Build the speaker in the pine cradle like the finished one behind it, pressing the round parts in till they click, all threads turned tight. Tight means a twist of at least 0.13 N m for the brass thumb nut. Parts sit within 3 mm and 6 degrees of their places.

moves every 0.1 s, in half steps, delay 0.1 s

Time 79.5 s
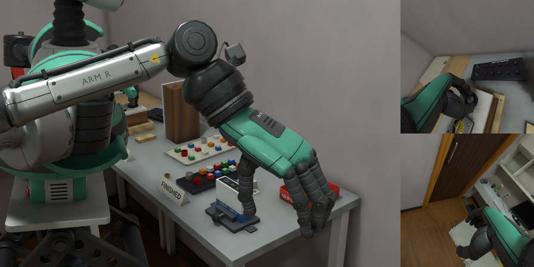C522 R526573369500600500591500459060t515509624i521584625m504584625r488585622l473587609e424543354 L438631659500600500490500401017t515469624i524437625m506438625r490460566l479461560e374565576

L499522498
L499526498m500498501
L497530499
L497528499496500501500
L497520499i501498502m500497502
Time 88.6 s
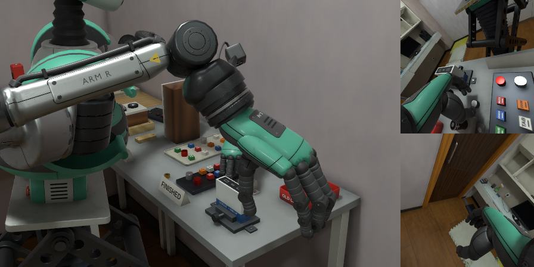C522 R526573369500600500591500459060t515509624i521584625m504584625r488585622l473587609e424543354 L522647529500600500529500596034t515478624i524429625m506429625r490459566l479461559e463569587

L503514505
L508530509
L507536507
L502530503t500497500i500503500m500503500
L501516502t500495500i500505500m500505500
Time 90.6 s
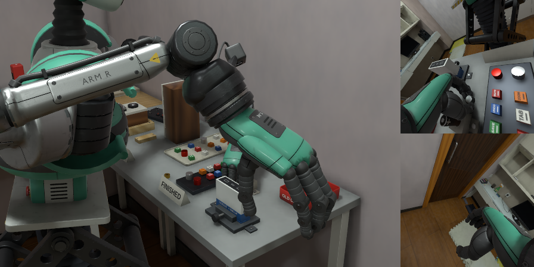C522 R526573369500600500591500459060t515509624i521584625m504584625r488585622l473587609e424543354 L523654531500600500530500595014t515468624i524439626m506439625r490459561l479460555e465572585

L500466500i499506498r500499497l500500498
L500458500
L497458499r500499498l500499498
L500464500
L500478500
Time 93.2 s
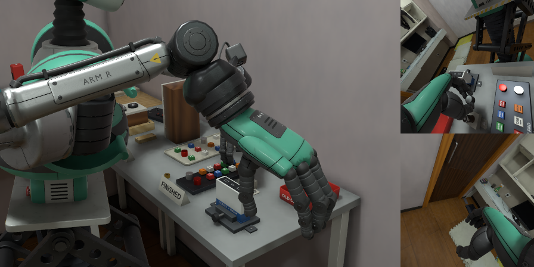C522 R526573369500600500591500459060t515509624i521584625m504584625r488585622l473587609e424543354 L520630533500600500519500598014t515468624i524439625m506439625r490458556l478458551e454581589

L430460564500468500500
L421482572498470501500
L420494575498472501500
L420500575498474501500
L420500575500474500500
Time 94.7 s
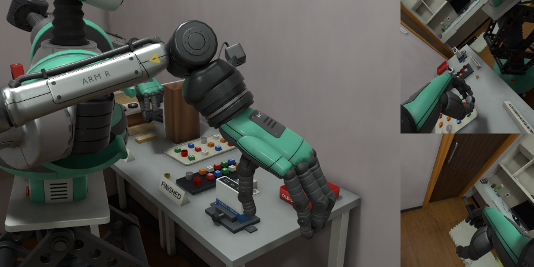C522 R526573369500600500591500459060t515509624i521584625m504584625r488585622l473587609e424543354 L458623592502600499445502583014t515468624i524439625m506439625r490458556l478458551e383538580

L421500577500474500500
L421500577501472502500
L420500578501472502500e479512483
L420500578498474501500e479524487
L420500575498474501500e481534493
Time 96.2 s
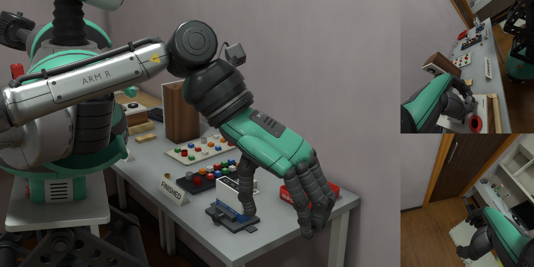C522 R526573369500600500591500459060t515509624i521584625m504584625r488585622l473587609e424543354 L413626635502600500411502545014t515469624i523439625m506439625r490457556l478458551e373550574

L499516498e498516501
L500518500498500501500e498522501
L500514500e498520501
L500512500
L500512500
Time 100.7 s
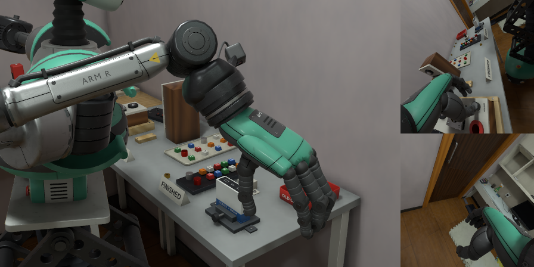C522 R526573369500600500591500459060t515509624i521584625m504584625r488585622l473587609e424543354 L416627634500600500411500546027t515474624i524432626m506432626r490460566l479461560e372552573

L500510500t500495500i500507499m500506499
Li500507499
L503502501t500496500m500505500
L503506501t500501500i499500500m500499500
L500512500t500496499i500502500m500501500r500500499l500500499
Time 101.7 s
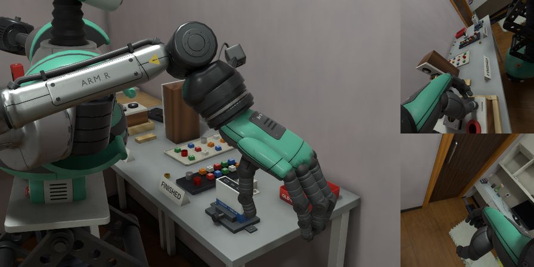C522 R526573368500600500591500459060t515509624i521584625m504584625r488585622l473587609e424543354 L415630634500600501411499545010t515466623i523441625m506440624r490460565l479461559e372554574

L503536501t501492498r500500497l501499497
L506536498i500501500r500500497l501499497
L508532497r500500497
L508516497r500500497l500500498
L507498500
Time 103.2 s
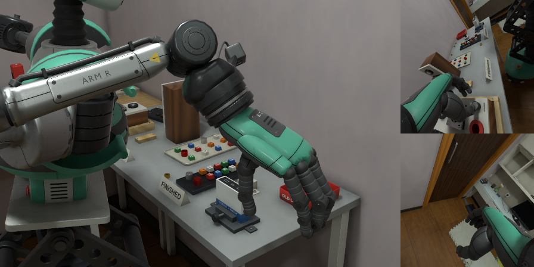C522 R526573369500600500591500459060t515509624i521584625m504584625r488585622l473587609e424543354 L416627634500600500411500546027t515474624i524432625m506432625r491461565l478461559e372552573

L487500509
L486500507
L490506507
L495518503
L498526501
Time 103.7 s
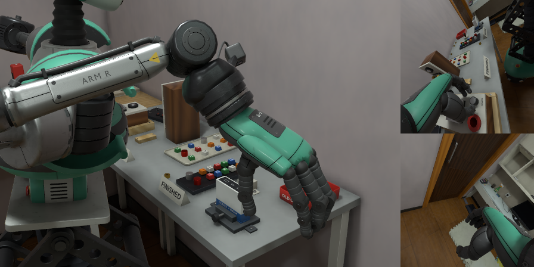C522 R526573369500600500591500459060t515509624i521584625m504584625r488585622l473587609e424543354 L413628635500600500411500546027t515474624i524432625m506432625r490460566l478461560e372553574

L500528500
L500520500t500496500i500505500m500504500
L500510500
Lt500496500i500505500m500504500
Lt500496500i499500500m500504500
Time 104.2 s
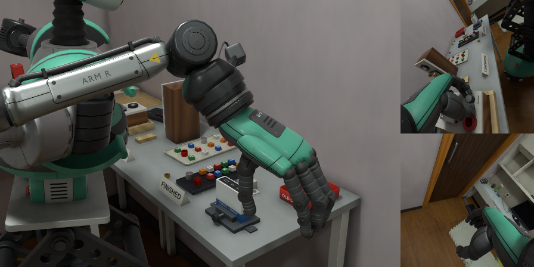C522 R526573369500600500591500459060t515509624i521584625m504584625r488585622l473587609e424543354 L413633636500600500411500546020t515471624i524436626m506435625r490460566l478461560e373555575

Lm500504500
Lt500497500i500499500m500505500
Lt500499500i500502500m500501500
Lt500495499i500505499m500502499r500499499l501499499
Lt500493498m500503498r500500497l501500497
Lm500504498
Lt500493498i499505499m500505498r500500497l501500497
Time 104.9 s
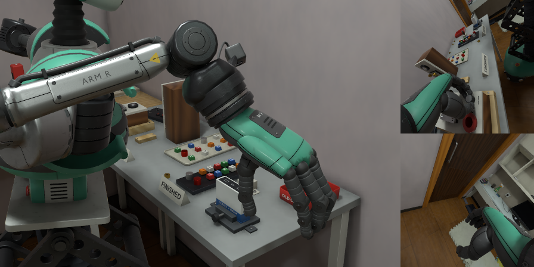C522 R526573369500600500591500459060t515509624i521584625m504584625r488585622l473587609e424543354 L413633635500600500411500546016t515468624i524437626m506438625r491460564l479461558e373555575

L500498500r500500497l501500497
L500496500
L500494500r499500497l500500498
hold
Lt501491497i499506498m500505498r500499498l500499498
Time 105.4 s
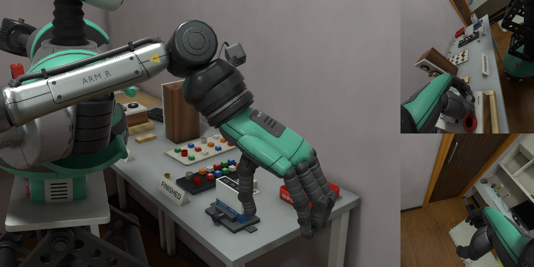C522 R526573369500600500591500459060t515509624i521584625m504584625r488585622l473587609e424543354 L413633636500600500411500546015t515468624i524437626m506438625r491460560l480461554e373555575

Lt501490497m500506498r500499498
Lt501489497l500499498
Lr499499499
Lt500495499i500503500m500503499
Lt500500499i500500501m500499500r500500501l500500501
Lt500501500i500499500
Lt500501500i500498500m500498500
L500490500t500502500i500498499m500498500
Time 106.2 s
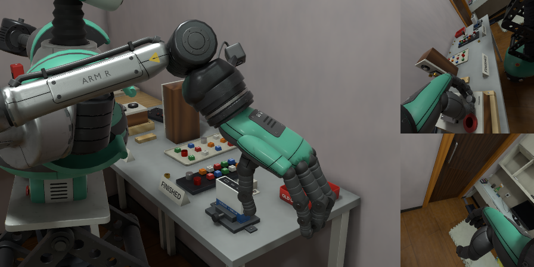C522 R526573369500600500591500459060t515509624i521584625m504584625r488585622l473587609e424543354 L413632636500600500411500546017t515469624i524436626m506437626r490459558l478460553e373555575

L500478500t500502500i500497500m500497500
L499470498t500503500i500496500m500496500
L499470498t500503500i500497500r500500503l500500502
L500478500r500500504l500500503
Ll500501503
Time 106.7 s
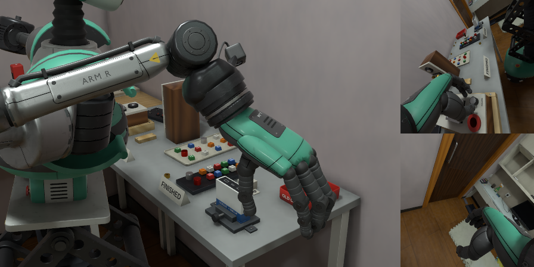C522 R526573369500600500591500459060t515509624i521584625m504584625r488585622l473587609e424543354 L413627635500600500411500546025t515472624i524432626m506433626r490460559l478460553e372553574

Lt500501500l500500502
Lr500500502l500500502
Lr500500502
Lr500500502l500500502
Lr500500502
Lr500500502e497508495
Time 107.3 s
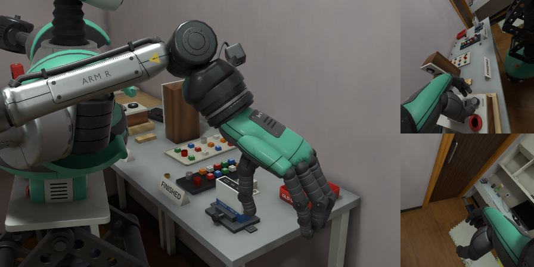C522 R526573369500600500591500459060t515509624i521584625m504584625r488585622l473587609e424543354 L413626635500600500411500546027t515474624i524432626m506432626r490460564l478460558e372552574

Ll501500501e493526493
L500500500l501501501e491536489
Le492538491
L500496500t500502500i500499499m500498499e493534490
L500472500e494512492
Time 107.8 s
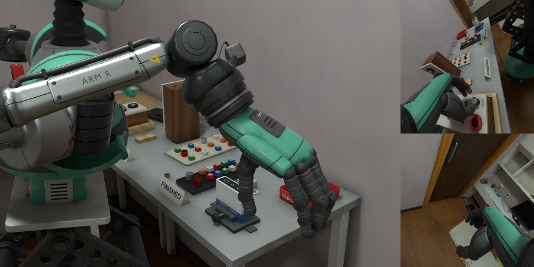C522 R526573369500600500591500459060t515509624i521584625m504584625r488585622l473587609e424543354 L413625635500600500411500546027t515474624i524432626m506432626r490460566l479461559e371559572

L502442499i500499500m500499500
L508416497500496500500
L521408491500490500500
L552432480500476500500e483494478
L584464471499462498500
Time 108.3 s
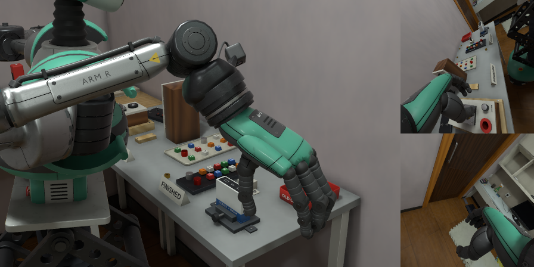C522 R526573369500600500591500459060t515509624i521584625m504584625r488585622l473587609e424543354 L416608634500600500409500541030t515476624i524431625m506431625r490460566l479461559e369557570

L602486465499454496500
L605496463499452496500
L605500463498450497500
L605500463498450497500
L605500463499450496500
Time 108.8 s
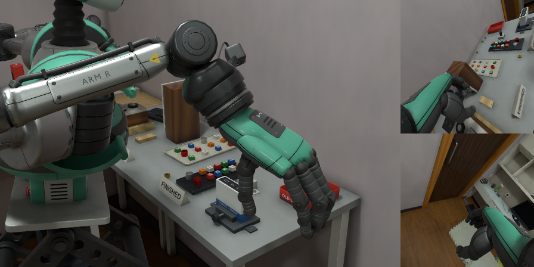C522 R526573369500600500591500459060t515509624i521584625m504584625r488585622l473587609e424543354 L443605625502600500400502499030t515476624i524431626m506431625r490460566l479461559e364555563

L605500463499452496500
L604500464499452496500
L602500465499452496500e539436534
L599502465499454496500e549448542
L596502464498456497500e554480553
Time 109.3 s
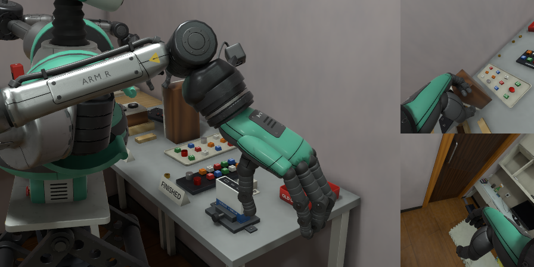C522 R526573369500600500591500459060t515509624i521584625m504584625r488585622l473587609e424543354 L470605616505600500410505456030t515476624i524431626m506431625r490460566l479461559e370541568

L598504463497456495500e562512564
L603500467498454494500e574534575
L605498466498452494500
L606496468498450494500
L605498466497450495500
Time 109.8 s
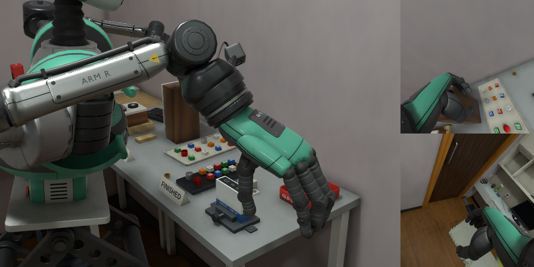C522 R526573369500600500591500459060t515509624i521584625m504584625r488585622l473587609e424543354 L498605606509600500435506424030t515476624i524431626m506431625r490460566l479461559e389544586

L605500466496450498500
L605500466496452498500
L605500463495452496500e661572510
L605500463497452495500
L605500463497452495500
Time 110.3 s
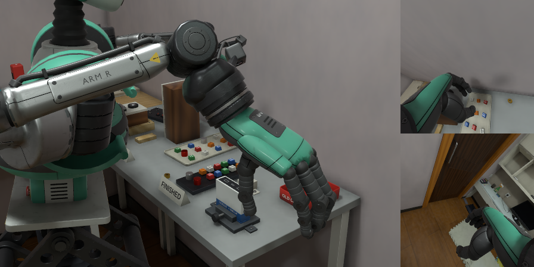C522 R526573369500600500591500459060t515509624i521584625m504584625r488585622l473587609e424543354 L526605597512599500476503403030t515476624i524431626m506431625r490460566l479461559e427564598

L596518464495456496500
L586540467496462498500
L558570478499474498500
L525594491e523530480
L504608499499498498500e497530492
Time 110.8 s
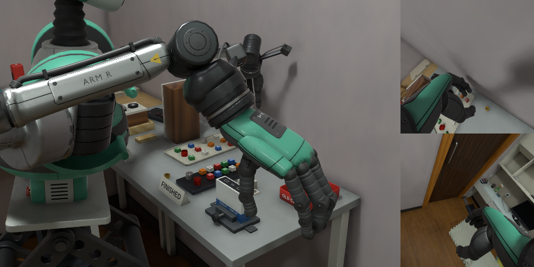C522 R526573369500600500591500459060t515509624i521584625m504584625r488585622l473587609e424543354 L547616589513599502509500400030t515476624i524431626m506431625r490460566l479461559e460575588

L497610502e493534493
L498602501e496534491
L500588500
L502570499
L500554500
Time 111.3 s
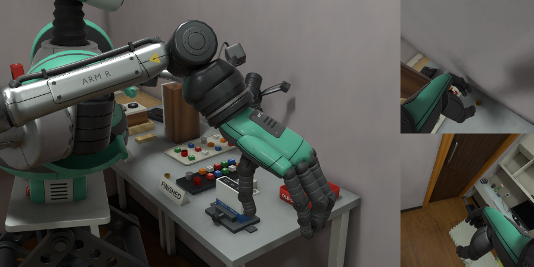C522 R526573369500600500591500459060t515509624i521584625m504584625r488585622l473587609e424543354 L547642589513599501509500400030t515476624i524431626m506431625r490460566l479461559e460583585

L498532501
L497512499
L500502500
L500500500
hold
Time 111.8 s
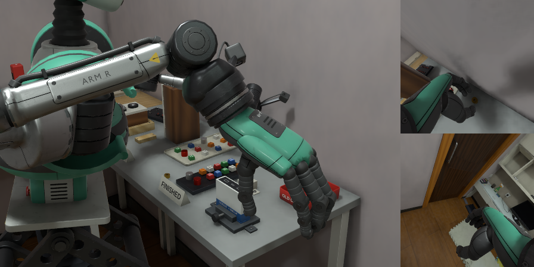C522 R526573369500600500591500459060t515509624i521584625m504584625r488585622l473587609e424543354 L547648589514599501509500400030t515476624i524431626m506431625r490460566l479461559e460586584

L502510503
L509526506
L508534504
L506532501t500499500i500502500m500501500
L501522502t500495500i500506500m500505500
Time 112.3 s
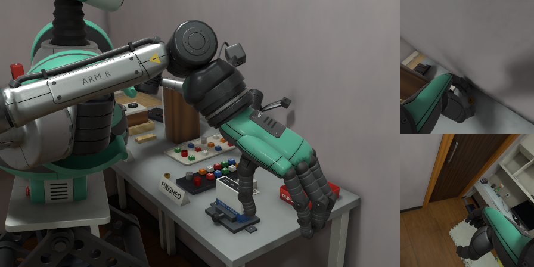C522 R526573369500600500591500459060t515509624i521584625m504584625r488585622l473587609e424543354 L548654590514599501509500400030t515476624i524431626m506431625r490460566l479461559e461588582

hold
Lt500496500i500506500m500505500
Lt500496500i500506500m500505500
Lt500496500i500506500m500505500
Li500506500m500505500
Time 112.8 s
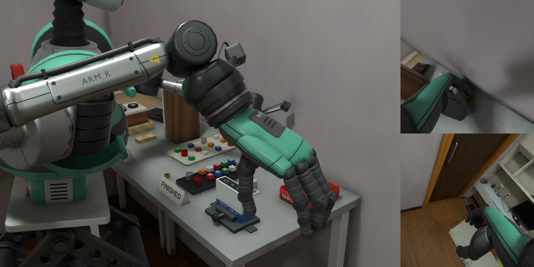C522 R526573369500600500591500459060t515509624i521584625m504584625r488585622l473587609e424543354 L548656590514599501509500400016t515470624i524439626m506438625r490460566l479461559e461589581

Lt500496500i500506500m500505500
Lt500501500i500506500m500505500
Lt500498499i499502499m500501499
Lt501492497i499503498m500502498r500500499l500500499
Lt501485496i498504498m499504498r500500497l500500497
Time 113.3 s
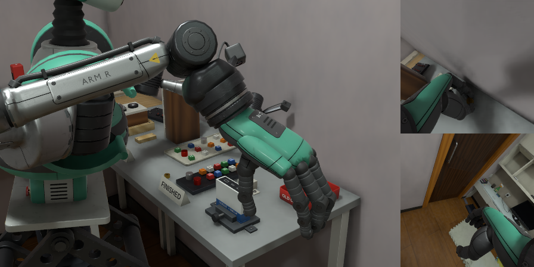C522 R526573369500600500591500459060t515509624i521584625m504584625r488585622l473587609e424543354 L548656590514599501509500400011t515470624i524445626m506442625r490460566l479461559e461589581

Lt501484496i499506498m499505498l501500497
L500492500t501486496r500500497
L500484500i498508497m500507497r500500497l501499498
L500470500l500500498
L500460500r500500497l500500498e498480511
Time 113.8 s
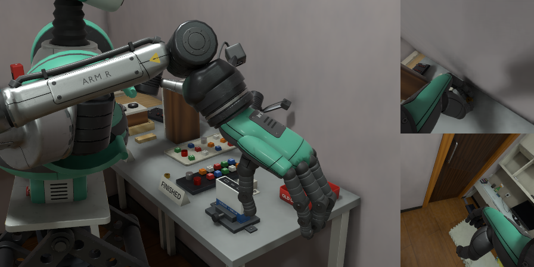C522 R526573369500600500591500459060t515509624i521584625m504584625r488585622l473587609e424543354 L548654590514599501509500400008t515466624i524444626m506441625r490460562l479460556e461589582

L500456500r500500497l500500498
L500460500
L500474500r500499497l500499498
L500488500
hold
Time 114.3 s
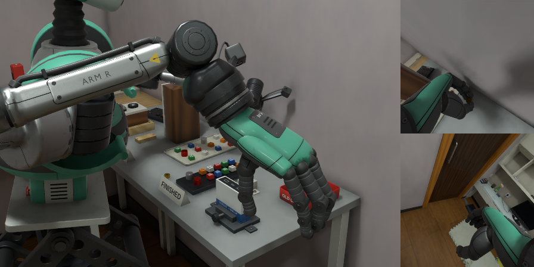C522 R526573369500600500591500459060t515509624i521584625m504584625r488585622l473587609e424543354 L548645590514599501509500400008t515466624i524444626m506442625r491459558l479460553e461585584

Lr499499499l500499499
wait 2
L500472500t500488496r500498499l500499499
L500442500
L498414501
L499398498
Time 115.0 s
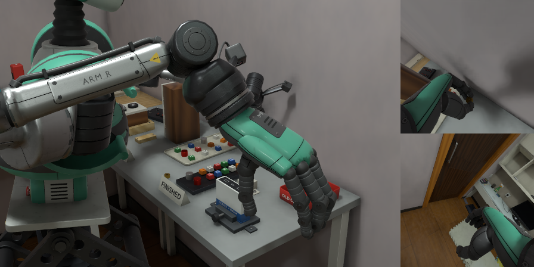C522 R526573369500600500591500459060t515509624i521584625m504584625r488585622l473587609e424543354 L548639590514599501509500400008t515467624i524444626m506442625r490457556l478458551e460583585

L497392499e503460512
L496392501e505458511
L484398506500496500500e498464511
L466410513498490501500e486470514
L437444528499484503500e462478523
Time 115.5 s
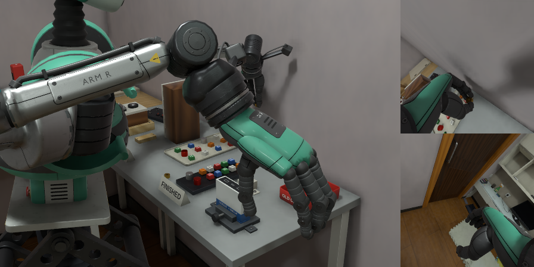C522 R526573369500600500591500459060t515509624i521584625m504584625r488585622l473587609e424543354 L547611590514599501510500400008t514467624i524445626m506442625r490457556l478458551e460574588

L412478537499478503500
L401496542499474503500e425486531
L398500542499472503500e421470529
L398502542499472503500e420462524
L400502541499474503500e418466518
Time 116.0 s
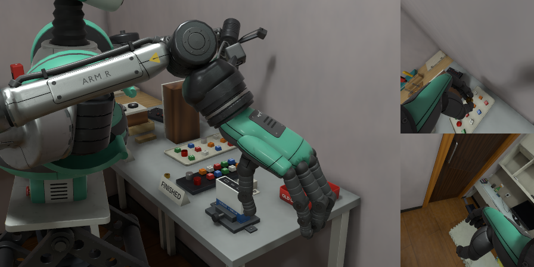C522 R526573369500600500591500459060t515509624i521584625m504584625r488585622l473587609e424543354 L525603600512599504529500404008t514467624i524445626m506442625r490457556l478458551e444568595

L400502541498474504500e417472512
L400500541497472502500
L398500542498472501500
L400502541499474503500
L401500542499474503500
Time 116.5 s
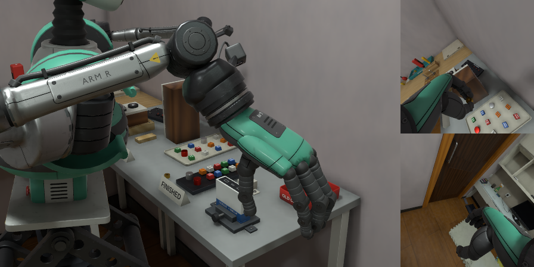C522 R526573369500600500591500459060t515509624i521584625m504584625r488585622l473587609e424543354 L498603611510599505552499415008t514467624i524445626m506442625r490457556l478458551e421560598

L402500541501474502500
L401500539501472502500
L400500541499472503500
L400498541501474502500e431482472
L401498539500474500500
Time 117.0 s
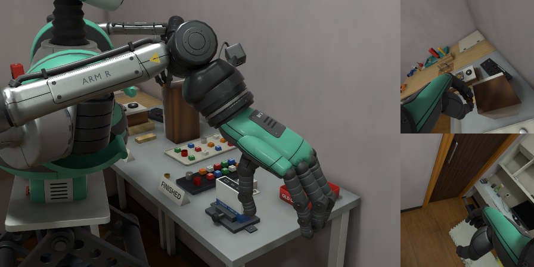C522 R526573369500600500591500459060t515509624i521584625m504584625r488585622l473587609e424543354 L471604622507599508571500430008t514467624i524445626m506442625r490457556l478458551e400553593

L401500539500474500500
L401500542501474502500
L401500542501474502500e452468465
L402500541502472499500e459466465
L402500541502472499500e463476467
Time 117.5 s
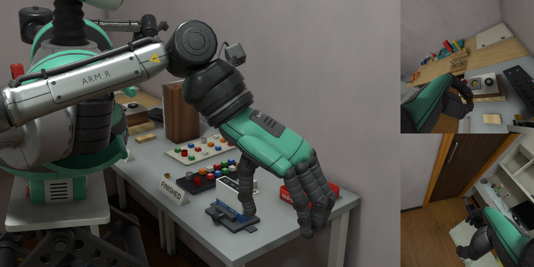C522 R526573369500600500591500459060t515509624i521584625m504584625r488585622l473587609e424543354 L444604633505599510586501449008t514467624i524445626m506442625r490457556l478458551e384547584

L406508539501474502500
L425536531501480502500
L450570522503488501500
L476582511502494499500
L494576502
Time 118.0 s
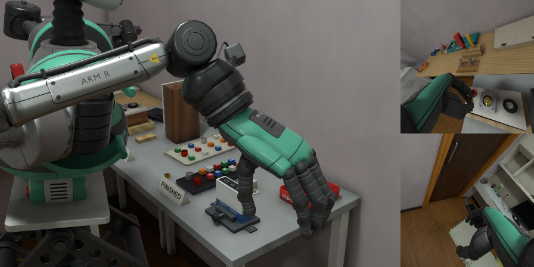C522 R526573369500600500591500459060t515509624i521584625m504584625r488585622l473587609e424543354 L422611642503599512594501467008t514467624i524445626m506442625r490457556l478458551e378543578

L500562500
L500546500
L502526499
hold
hold
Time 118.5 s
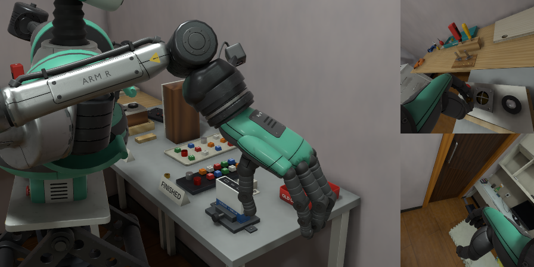C522 R526573369500600500591500459060t515509624i521584625m504584625r488585622l473587609e424543354 L421627643503599512595501468008t514467624i524445626m506442625r490457556l478458551e381545581

hold
L503506498
L505512497t502487496
L506510498
hold
L500500500
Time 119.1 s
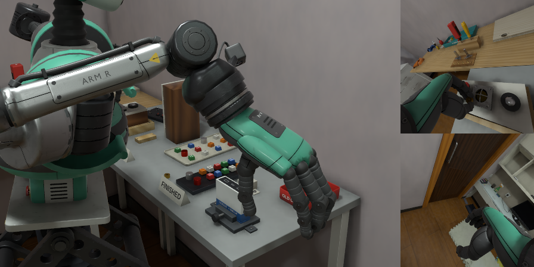C522 R526573369500600500591500459060t515509624i521584625m504584625r488585622l473587609e424543354 L422628642503599512595501468008t515467624i524445626m506442625r490457556l478458551e382546582

hold
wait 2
L500504500
L498508501
L498508501
hold
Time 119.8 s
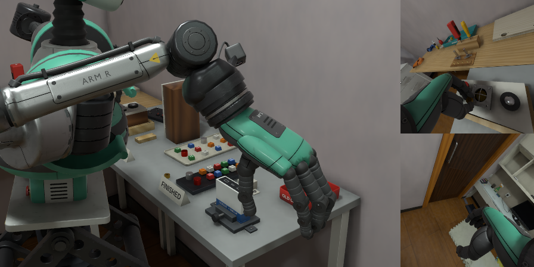C522 R526573369500600500591500459060t515509624i521584625m504584625r488585622l473587609e424543354 L422629643503599512595501468008t515467624i524445626m506442625r490457556l478458551e382546582

hold
Lt501490497i499505498m500505498
Lt500497499i500502499m500502499
Lt500501500i500499500m500499500
L500498500t500501500i500498500
L500484500t500501500m500498500
L500472500t500502500i500497500m500497500
L500468500t500505500i500493500m500494500r500501501l500501501e490502492
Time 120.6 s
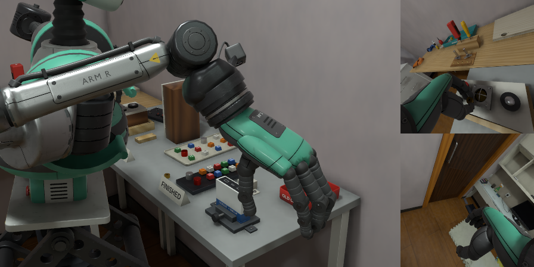C522 R526573369500600500591500459060t515509624i521584625m504584625r488585622l473587609e424543354 L422629643503599512595501468012t515469624i524443625m506440625r490457556l478458551e382546582

L501474497i500491500m500494500r500501502l501503503
L502484499t500502500r500502506l500501504
Lm500498500r500501504l501502504
Lr500501507l501501506
Lr500501505l501501504
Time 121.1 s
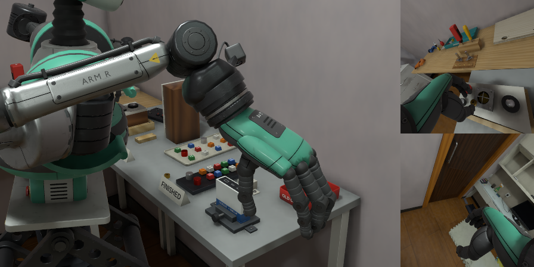C522 R526573369500600500591500459060t515509624i521584625m504584625r488585622l473587609e424543354 L422623642503599512595501468024t515473624i524434625m506434625r490459560l478460554e380545580

L500496500t500502500i500498500m500498500r500501504l500500503
L500470500
L502442499r500500501l500500501
L514420496501502502500
L533414492499508503500
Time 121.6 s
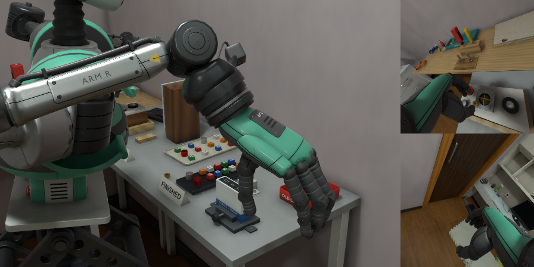C522 R526573369500600500591500459060t515509624i521584625m504584625r488585622l473587609e424543354 L422617642503599512595501468028t515475624i524432625m506432625r490460566l478461559e379544579

L565442483498516501500
L593476477498522501500
L608494474498526501500e546524539
L609498473498526501500
L608500471499526498500
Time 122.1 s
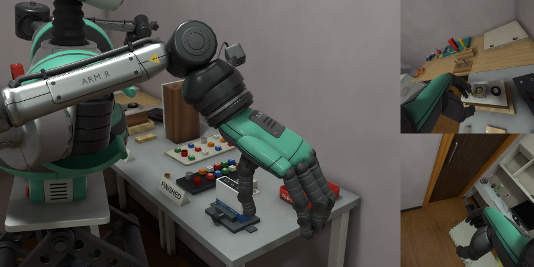C522 R526573369500600500591500459060t515509624i521584625m504584625r488585622l473587609e424543354 L441605638504599511589502454028t515475624i524431625m506432625r490460566l479461559e385546584

L606500468499526498500
L605500463498524501500
L604500462498524501500
L603500460499526498500
L601500457499526498500
